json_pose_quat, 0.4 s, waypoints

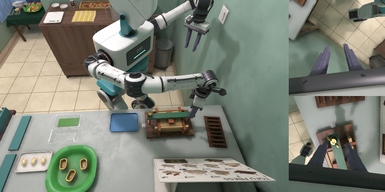R 554 -41 958, -1 0 -100, 34 -94 0, 50. L 340 239 1112, 0 0 -100, -100 2 0, 41. Base. Camera 635 -567 1712, -37 47 -80, 77 64 2
{"right": {"position": [0.554, -0.041, 0.958], "rotation": [0.001, 0.985, 0.172, -0.005], "gripper": 0.050}, "left": {"position": [0.340, 0.239, 1.112], "rotation": [0.001, -0.700, 0.714, 0.000], "gripper": 0.041}, "base": [0.000, 0.000, 0.000]}

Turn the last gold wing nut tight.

{"right": {"position": [0.590, -0.039, 0.958], "rotation": [-0.002, 0.979, 0.204, -0.003]}, "left": {"position": [0.340, 0.240, 1.111]}}
